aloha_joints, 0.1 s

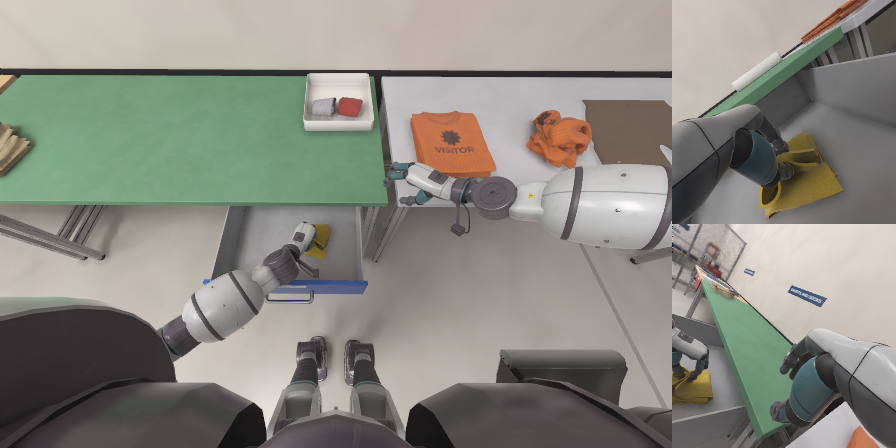R joints 93 73 -124 125 -52 -13 120, 515 -185 944, 32 35 -88, 59 65 47, 50, tips 22 23 153, 30 93 154, 6 94 154. L joints 6 37 -45 111 -22 -44 59, 464 101 683, 26 -6 -96, -94 21 -26, 2, tips 22 -46 154, 30 -69 155, 6 -67 154. Torso joints 554. Base. Head 0 63. Camera 112 0 1513, 45 0 -89, 0 -100 0
[0.106, 0.640, -0.794, 1.944, -0.376, -0.771, 1.025, 0.01, 0.022, -0.046, 0.154, 0.030, -0.069, 0.155, 0.006, -0.067, 0.154, 1.630, 1.270, -2.164, 2.182, -0.908, -0.226, 2.098, 0.42, 0.022, 0.023, 0.153, 0.030, 0.093, 0.154, 0.006, 0.094, 0.154, 0.554, 0.000, 0.000, 0.000, 0.001, 1.099]

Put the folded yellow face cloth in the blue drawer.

[0.118, 0.646, -0.804, 1.950, -0.337, -0.794, 1.009, 0.03, 0.021, -0.046, 0.153, 0.030, -0.070, 0.154, 0.006, -0.071, 0.154, 1.630, 1.270, -2.164, 2.182, -0.908, -0.226, 2.098, 0.42, 0.022, 0.023, 0.153, 0.030, 0.093, 0.154, 0.006, 0.093, 0.154, 0.554, 0.000, 0.000, 0.000, 0.001, 1.099]
